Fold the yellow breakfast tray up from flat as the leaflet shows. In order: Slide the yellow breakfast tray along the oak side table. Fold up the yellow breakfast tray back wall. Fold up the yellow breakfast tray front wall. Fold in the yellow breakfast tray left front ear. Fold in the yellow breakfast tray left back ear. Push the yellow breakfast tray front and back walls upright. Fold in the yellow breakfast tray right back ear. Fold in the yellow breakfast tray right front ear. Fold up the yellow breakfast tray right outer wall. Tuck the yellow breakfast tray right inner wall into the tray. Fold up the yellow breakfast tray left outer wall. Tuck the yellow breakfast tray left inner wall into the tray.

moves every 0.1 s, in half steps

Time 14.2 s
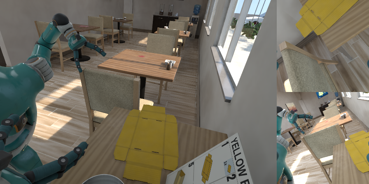C529 R458563307514507599592536484126t500425646i512574647m488574647e404618249 L443572450563576482431543442126t500575645i512426647m488426647e357571496

hold
R500496500 L500496500
R500484500e495480493 L498486500e519502509
R498470500e489462492 L498472502e531498518
R498458502500500498500e489450494 L500460502500500498500e531484518
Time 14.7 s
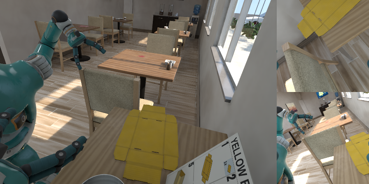C529 R458557307514507599592536484126t500425646i512574647m488574647e404614248 L443567450563575481431543441126t500575645i512426647m488426647e361570498

R498450502e493444495 L500452500e532472516
R498446500e495442495 L498448500e534468514
R498452500498500500500e494448499 L498454500500500500500e528470513
R500456500e493450503 L500458500e523470510
R500458502e491452503 L498458502e519468509
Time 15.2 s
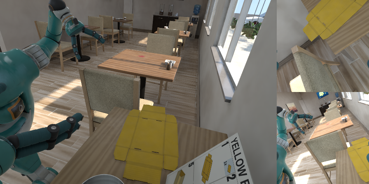C529 R457544307514508599592535484126t500425646i512574647m488574647e402599247 L442554450564575481432544441126t500575645i512426647m488426647e369562502

R498460502500500498500e489454504 L498460502500500500500e517470509
R498456500e489450504 L498458500500500498500e521468510
R498456500e489448506 L498458500e523466510
R498460500e486450508 L500460500e519466509
R500460500e486450510 L500460500e519466509
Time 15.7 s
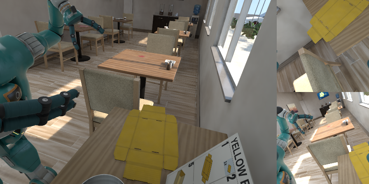C529 R457531307514508599593534484126t500425646i512574647m488574647e399585248 L442542450564574481432544442126t500575645i512426647m488426647e374552505

R500464500e486450512 L500462500e519468509
R502466500e483450513 L500464500e523468508
R502472500e483450517 L502468500e523470508
R504484499500500502500e478456520 L504478499500500502500e517472507
R509502497501502504500e485478516 L507492497501500504500e524486504
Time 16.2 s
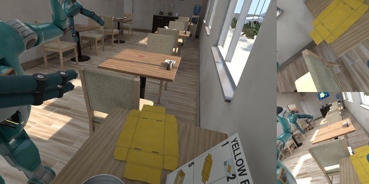C529 R457524307514507599593535485126t500425646i512574647m488574647e394571253 L443534450564575481432543441126t500575645i512426647m488426647e380544507

R509512497 L504502499e525500498
R506510499499500504500
L500496500
R496492501
R498496500500500498500
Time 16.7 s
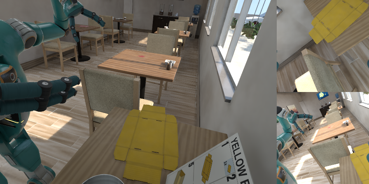C529 R458526307514508599592537484126t500425646i512574647m488574647e394571254 L443535450563576482431543442126t500575645i512426647m488426647e383544507

B500501500
B501504500
B502509500
B503515500
B504520500
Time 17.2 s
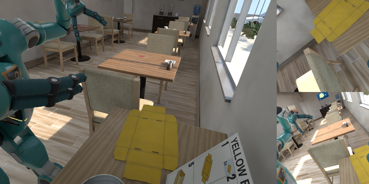C529 R461526311514507599592536484126t500425646i512574647m488574647e396571257 L446534454563576482431543442126t500575645i512426647m488426647e385544510

B505523501
R500498502 B505526501
B506530500
B507532500
B507534500
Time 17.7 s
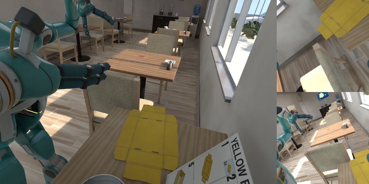C529 R469525326514507599592536485126t500425646i512574647m488574647e403571271 L453534469563576482431543442126t500575645i512426647m488426647e393544524

B507536501
B507536501
B508536501
B508535500
B507534500
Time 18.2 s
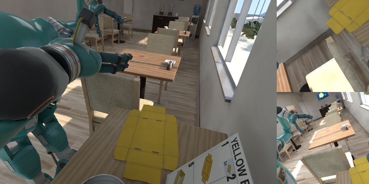C529 R479526344513507599592536485126t500425646i512574647m488574647e413571288 L463534487563576482431543442126t500575645i512426647m488426647e402544542

B506532500
B506530500
B506526501
B505523501
B504519500
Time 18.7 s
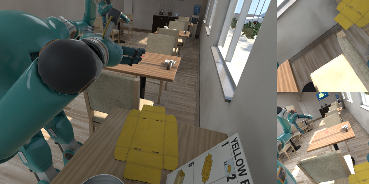C529 R486525357513507599592536485126t500425646i512574647m488574647e421571303 L470534499563576482431543441126t500575645i512426647m488426647e410544556

B503514500
B501509500
hold
hold
hold
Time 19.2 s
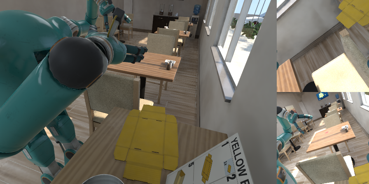C529 R487525360513507599592536485126t500425646i512574647m488574647e423571306 L472534503563575482431543441126t500575645i512426647m488426647e412544560

hold
hold
hold
hold
hold
E497504
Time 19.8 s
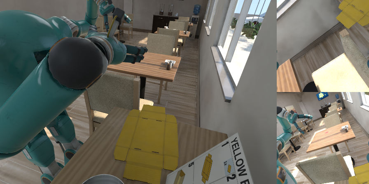C529 R487525360513507599592536485126t500425646i512574647m488574647e423571306 L472534503563575482431543441126t500575645i512426647m488426647e412544560

E484522
E462551
E436585
E415614
E403630
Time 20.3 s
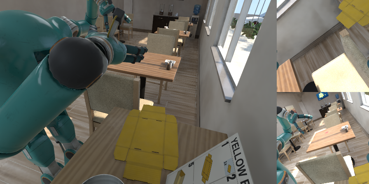C529 R487525360513507599592536485126t500425646i512574647m488574647e423571306 L472534503563575482431543441126t500575645i512426647m488426647e412544560

E401632
E411619
E430593
E457558
hold
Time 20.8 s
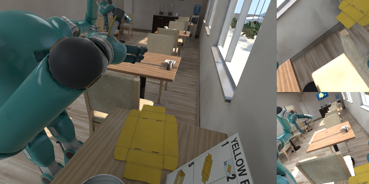C529 R487525360513507599592536485126t500425646i512574647m488574647e423571306 L472534503563575482431543441126t500575645i512426647m488426647e412544560

hold
hold
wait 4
R503500501
R505502501499502498500
R511506503497504499500
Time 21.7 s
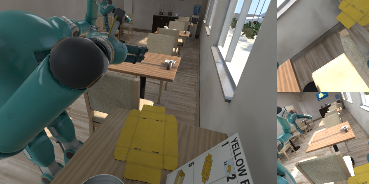C529 R488525360514508599592536484126t500425646i512574647m488574647e423570307 L472534503563575482431543441126t500575645i512426647m488426647e412544560

R518508503495508499500
R525510504494510497500
R531512505493512495500
R538514506490516494500
R545516506487518494500
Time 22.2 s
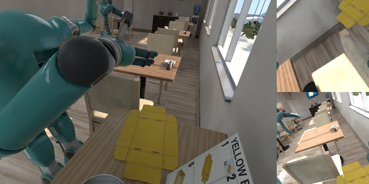C529 R496529361524514596591531472126t500425646i512574647m488574647e424569307 L472534503563575482431543441126t500575645i512426647m488426647e412544560

R550518503486520492500
R557520502484522488500
R559520498480524486500
R562520496479526484500
R565520493477528481500
